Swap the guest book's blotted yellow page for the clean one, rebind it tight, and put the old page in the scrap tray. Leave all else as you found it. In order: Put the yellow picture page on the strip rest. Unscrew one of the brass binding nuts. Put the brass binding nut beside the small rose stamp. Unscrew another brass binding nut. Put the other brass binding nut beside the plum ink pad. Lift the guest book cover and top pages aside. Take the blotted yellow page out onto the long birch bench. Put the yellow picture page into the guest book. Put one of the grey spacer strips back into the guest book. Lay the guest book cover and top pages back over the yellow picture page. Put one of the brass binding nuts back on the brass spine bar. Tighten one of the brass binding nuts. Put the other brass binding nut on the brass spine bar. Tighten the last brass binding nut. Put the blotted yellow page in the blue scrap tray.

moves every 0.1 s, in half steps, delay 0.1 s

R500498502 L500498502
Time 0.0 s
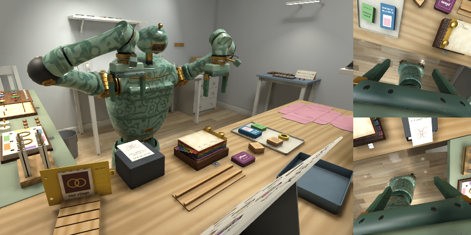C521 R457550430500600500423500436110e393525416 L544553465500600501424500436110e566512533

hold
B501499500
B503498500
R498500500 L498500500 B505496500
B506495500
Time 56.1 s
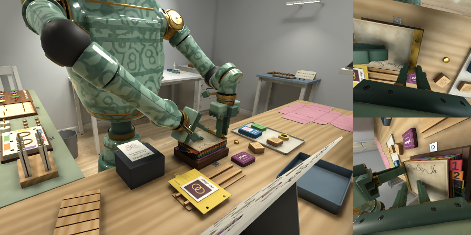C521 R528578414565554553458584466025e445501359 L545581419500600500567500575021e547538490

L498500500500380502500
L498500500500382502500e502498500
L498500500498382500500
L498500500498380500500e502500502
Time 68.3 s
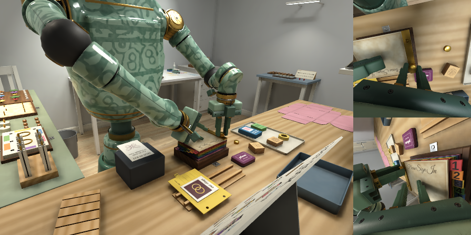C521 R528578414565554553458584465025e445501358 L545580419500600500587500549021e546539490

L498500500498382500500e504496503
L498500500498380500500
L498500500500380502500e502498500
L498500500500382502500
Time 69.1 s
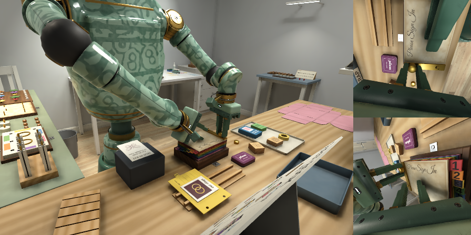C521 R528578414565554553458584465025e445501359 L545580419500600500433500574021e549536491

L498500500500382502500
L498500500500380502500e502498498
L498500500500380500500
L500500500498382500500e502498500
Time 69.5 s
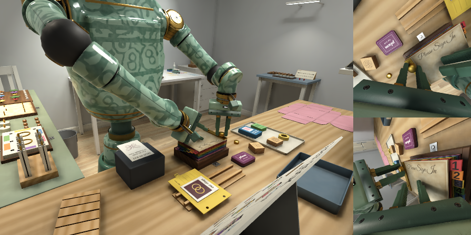C521 R528578414565554553458584465025e445501358 L545580419500600500400500494021e550535490

L500500500498382502500
L500500500498380502500
L500500500500380502500e502498500
L500500500500382500500
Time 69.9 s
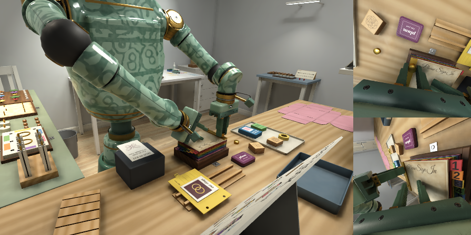C521 R528578414565554553458584465025e445501358 L545580419500600500442500418021e550535491

L500500500498382500500
L500500500498390500500e502498502
L500500500500430500500
L500500500500474500500
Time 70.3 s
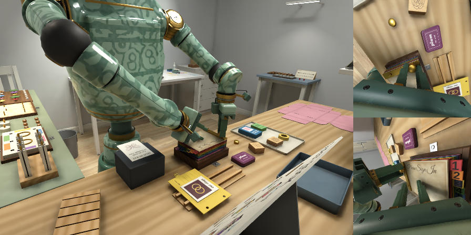C521 R528578414565554553458584466025e445501359 L545580419500600500521500402021e551534491

hold
hold
L500500500500512500512
L500500500500530500500
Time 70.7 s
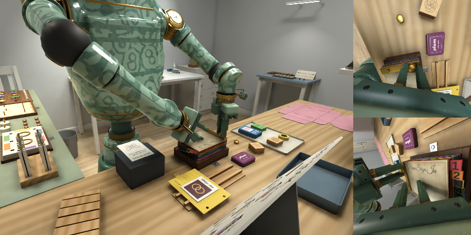C521 R528578414565554553458584465025e445501359 L545580419500600500525500403022e551534491

L500500500500566500500
L500500500500600500500e494506501
L500500500500616500500
L500500500500620500500
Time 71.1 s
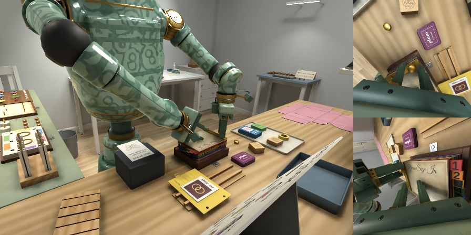C521 R528578414565554553458584465025e445501359 L545580419500600500468500405033e550535491

L500498500500618498500e496506499
L500498500500618498500
L500500500502620500500e494506499
L500500500502618500500
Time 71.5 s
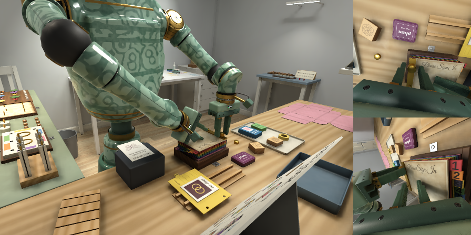C521 R528578414565554553458584466025e445501359 L545580419500600500406500466033e549536491

L498500502500618500500
L500498502500620498500e494508501
L500498500500620498500
L498500498500618500500
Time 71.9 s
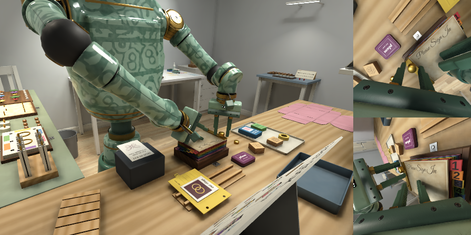C521 R528578414565554553458584465025e445501358 L545580419500600500415500552033e548537491

L500500500500618500500e494504499
L500500500500618498500
L500500500500620498500e494506499
L500500502500620500500
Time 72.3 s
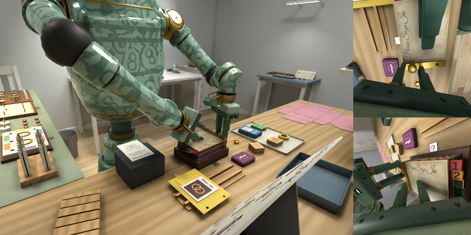C521 R528578414565554553458584465025e445501359 L545580419500600500487500599033e547538490

L500500502500618500500e494506499
L500498500500618498500
L500498500500618498500e494506497
L500498500500620498500
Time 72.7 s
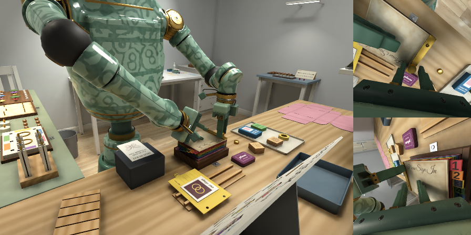C521 R528578414565554553458584465025e445501359 L545580419500600500570500572033e546539490

L500500500500620500500e494506497
L500500500502618500500
L500500500502618500500e492506497
L500500500500610500500
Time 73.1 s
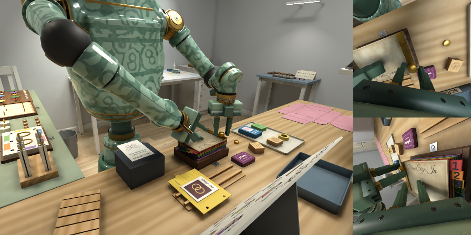C521 R528578414565554553458584466025e445501358 L545580419500600500600500490033e545540490

L498500500500570500500
hold
hold
hold
